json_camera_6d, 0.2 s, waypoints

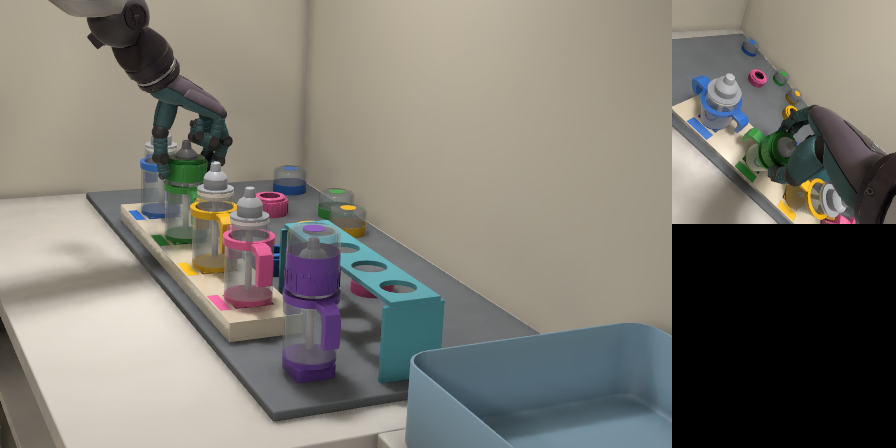R -200 -79 1523, -5 96 29, 78 -14 61, 52, tips 14 9 124, 24 75 125, 7 75 125, -10 41 57, -21 40 52. Base. Camera 1315, 4 -96 -29
{"arm": {"position": [-0.200, -0.079, 1.523], "rotation": [-0.625, -0.254, 0.738, 0.779, -0.144, 0.610], "gripper": 0.052, "thumb": [0.014, 0.009, 0.124], "index": [0.024, 0.075, 0.125], "middle": [0.007, 0.075, 0.125], "ring": [-0.010, 0.041, 0.057], "little": [-0.021, 0.040, 0.052]}, "base": [0.000, 0.000, 0.000]}

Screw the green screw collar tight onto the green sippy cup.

{"arm": {"position": [-0.200, -0.079, 1.522], "rotation": [-0.371, -0.282, 0.885, 0.927, -0.064, 0.369], "gripper": 0.037, "thumb": [0.016, 0.027, 0.123], "index": [0.023, 0.066, 0.123], "middle": [0.006, 0.065, 0.123], "ring": [-0.010, 0.042, 0.056], "little": [-0.021, 0.040, 0.052]}, "base": [0.000, 0.000, 0.000]}
